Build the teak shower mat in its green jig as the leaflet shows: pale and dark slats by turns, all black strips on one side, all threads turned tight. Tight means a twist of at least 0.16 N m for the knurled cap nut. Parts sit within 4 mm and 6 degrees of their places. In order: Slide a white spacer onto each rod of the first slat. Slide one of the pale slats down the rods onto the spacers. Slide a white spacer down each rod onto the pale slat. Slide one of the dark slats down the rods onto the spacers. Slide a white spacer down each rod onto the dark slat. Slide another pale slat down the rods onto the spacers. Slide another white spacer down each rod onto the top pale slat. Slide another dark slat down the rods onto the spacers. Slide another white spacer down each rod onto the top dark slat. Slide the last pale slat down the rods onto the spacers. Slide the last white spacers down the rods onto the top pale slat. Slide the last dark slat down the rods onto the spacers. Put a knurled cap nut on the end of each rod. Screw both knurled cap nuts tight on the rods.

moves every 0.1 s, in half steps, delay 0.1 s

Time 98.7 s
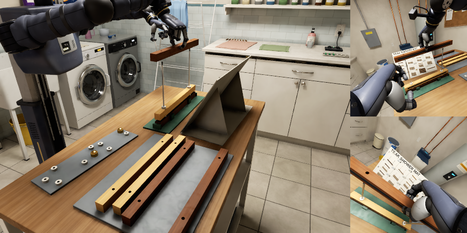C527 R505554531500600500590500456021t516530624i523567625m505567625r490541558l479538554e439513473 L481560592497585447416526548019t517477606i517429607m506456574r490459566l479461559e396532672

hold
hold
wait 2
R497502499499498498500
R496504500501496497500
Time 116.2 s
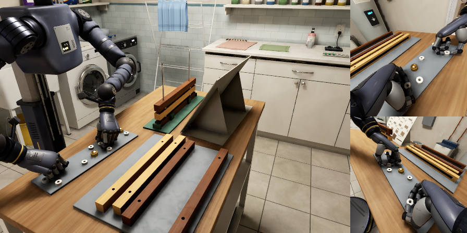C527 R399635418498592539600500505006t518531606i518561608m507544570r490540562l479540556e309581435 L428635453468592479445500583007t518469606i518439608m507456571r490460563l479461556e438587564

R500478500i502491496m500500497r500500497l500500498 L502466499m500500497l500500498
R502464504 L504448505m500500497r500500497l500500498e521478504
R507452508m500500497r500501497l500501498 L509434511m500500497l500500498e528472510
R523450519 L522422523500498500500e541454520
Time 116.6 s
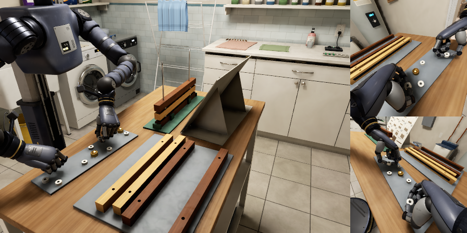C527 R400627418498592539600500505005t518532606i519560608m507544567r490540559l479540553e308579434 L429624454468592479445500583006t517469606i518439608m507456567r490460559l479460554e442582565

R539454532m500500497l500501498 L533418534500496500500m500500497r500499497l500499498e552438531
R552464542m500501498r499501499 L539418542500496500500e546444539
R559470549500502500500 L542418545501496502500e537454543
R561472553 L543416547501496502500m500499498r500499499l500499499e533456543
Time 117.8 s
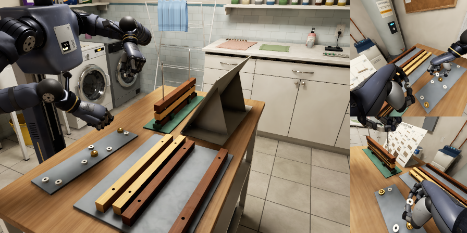C527 R437606450498592540600501503006t518532606i519560608m507545563r490542556l478542551e336574412 L457570485470592474436501577007t517469606i518439608m507455562r490458556l478458551e460553593

R548458554 L550458579501498502500
R545454553499500498500 L549474588
R543450552 L546486591502498499500
R539446553 L547494593
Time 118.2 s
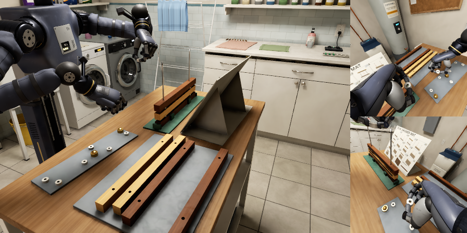C527 R447596462499592539600500503006t518532606i519560608m507545563r490542556l478542551e354573407 L468563504471592474435500576007t517469606i518439608m507455562r489458556l478458551e459551609

R539446553 L549498592
R541446552 L552498589
R541446552 L557494587500498500500
R542446550 L561494585
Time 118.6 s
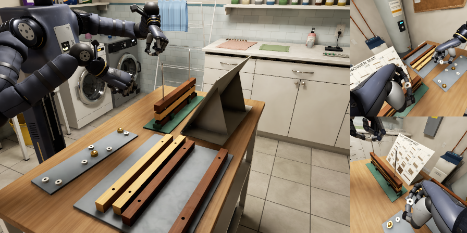C527 R456584473499592539600500503005t518532606i519560608m507545563r490542556l478542551e374577411 L480562524471592474434500575007t517469606i518439608m507455562r489458556l478458551e454552624

R543446547500498500500 L562492583500498500500
R547448546 L566490581
R549450545t501504498i501491495r500501500 L568490580501498502500e489484526
R551450544 L569490578
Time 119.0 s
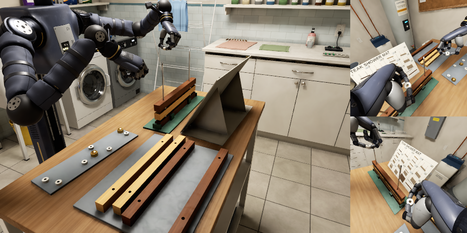C527 R466573484498592539600500504005t518532606i519560608m507545563r490542556l478542551e396576419 L494561542471592474433500574007t517469606i518439608m507455562r489458556l478458551e450550632

R552450543501498497500 L569488578500498500500
R553450541 L569490578
R553452539500498500500 L566490577502498499500
R556464531 L566492572502496499500
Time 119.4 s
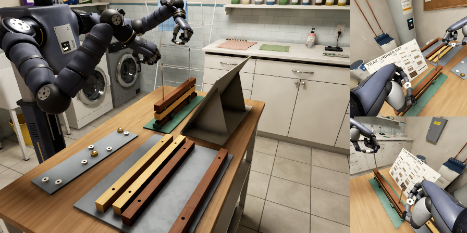C527 R478562493498592539600500505006t518532606i519560608m507545563r490543556l478542551e413570428 L510558559471592473432500574007t517469606i518439608m507455562r489458556l478458551e450547633

R558478521 L568496561
R554496506 L565506527
R545508494 L558516494
R530512490 L539518480
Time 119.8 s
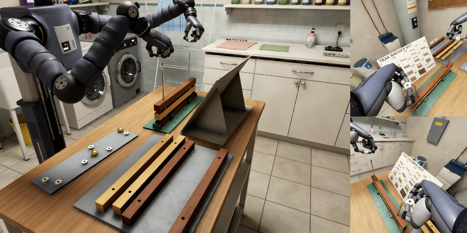C527 R490560495497592539600500506006t518532606i519560608m507545563r490543556l478542551e420567434 L524559567471592473431500573007t517469606i518439608m507455562r489458556l478458551e454544625

R519508492 L523512482
L510504492
R501500502
hold
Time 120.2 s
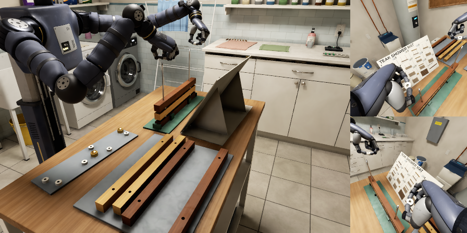C527 R493561494498592539600500506006t518532606i519560608m507545563r490543556l478542551e420567434 L527561564471592473431500573007t517469606i518439608m507455562r489458556l478458551e456543621

hold
hold
hold
L500500500
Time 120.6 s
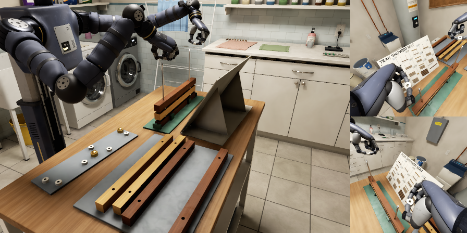C527 R493561494498592539600500505006t518532606i519560608m507545563r490543556l478542551e420567434 L527561564471592473431500573007t517469606i518439608m507455562r489458556l478458551e456543622

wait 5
R499500498
hold
hold
hold
R492502512 L487502495
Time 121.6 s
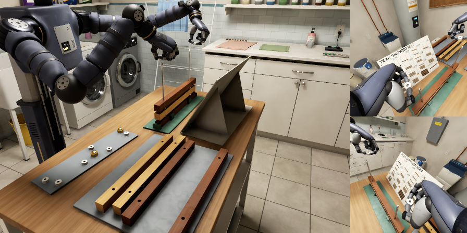C527 R493561494498592539600500506006t518532606i519560608m507545563r490543556l478542551e420567434 L527561564471592473431500573007t517469606i518439608m507455562r489458556l478458551e456543621

R486506523 L475506491
R482510529 L468510490e484512530
R480512530 L467514492e482514531
R487514521 L478514494
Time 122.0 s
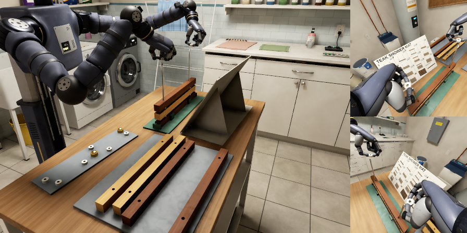C527 R489563500498592539600500505006t518532606i519560608m507545563r490543556l478542551e420569435 L521563562472592473431500573007t517469606i518439608m507455562r489458556l478458551e453546627

R495514509 L492514497
R500512500 L501510497
R501508497 L502508499
L500506500
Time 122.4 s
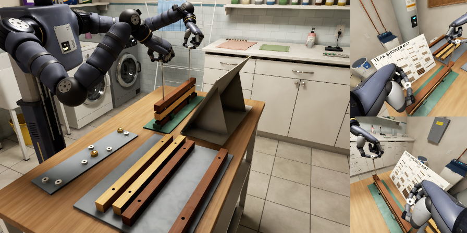C527 R489565501498592539600500506005t519532606i519560608m507545563r490543556l478542551e419571436 L520566562471592473431500573007t517469606i518439608m507455562r489458556l478458551e452548628

R499506498
hold
hold
hold
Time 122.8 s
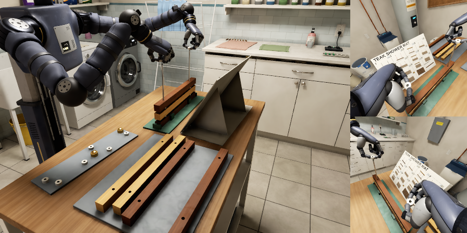C527 R489565501498592539600499506005t519532606i519560608m507545563r490543556l478542551e419571435 L520566562471592473431500573007t517469606i518439608m507455562r489458556l478458551e452548628

Lt500494498i502510495r500499500
hold
L501498497
hold
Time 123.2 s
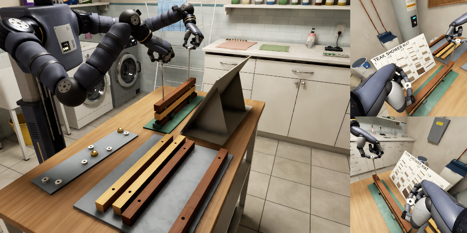C527 R489565501498592539600499506005t519532606i519560608m507545563r490543556l478542551e419571435 L520566562471592473431500573007t517469607i518439608m507455562r490457556l478458551e452548628

hold
hold
R501496497
R500486496t498504499
R501480487
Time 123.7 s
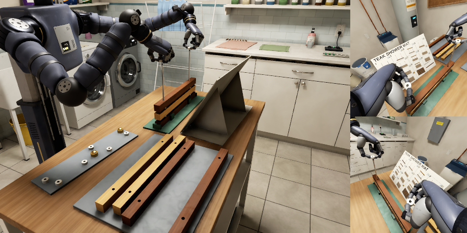C527 R489565501498592539600500506005t519532606i519560608m507545563r490543556l478542551e420570436 L520566562471592473431500573007t517469607i518439608m507455562r490457556l478458551e452548628

R501482476
R501488471
R501494476
R500496485
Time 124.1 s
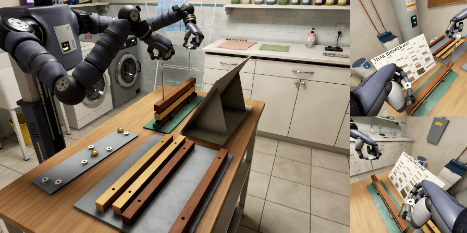C527 R489561496498592539600500505005t517532606i519560608m507545563r490543556l478542551e419568433 L520566561471592473431500573007t517469607i518439608m507455562r490457556l478458551e452548628

hold
R500500500
hold
hold
hold
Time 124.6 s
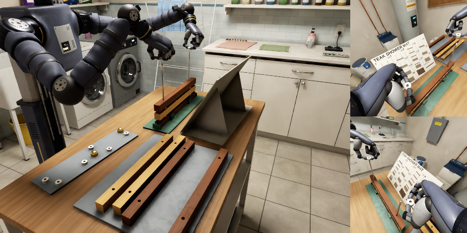C527 R489561495498592539600500505005t517532606i519560608m507545563r490543556l478542551e419568433 L520566561471592473431500573007t517469607i518439608m507455562r490457556l478458551e452548628

hold
R500504511
R499508524
R500512530
R499514529
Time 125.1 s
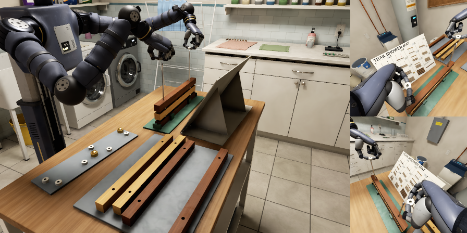C527 R489563499498592539600500506005t517532606i519560608m507545563r490543556l478542551e420569435 L520566562471592473431500573007t517469607i518439608m507455562r490457556l478458551e452548628

R499516518
R500514506
R500510500
R499508498
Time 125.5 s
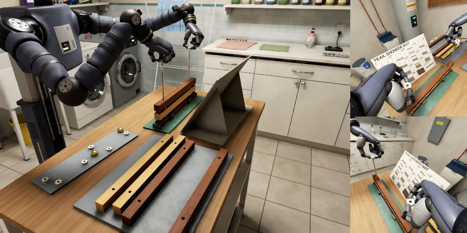C527 R489566501498592539600500506005t517532606i519560608m507545563r490543556l478542551e420571436 L520566561471592473431500573007t517469607i518439608m507455562r490457556l478458551e452548628

hold
hold
hold
R499508498 L500508500
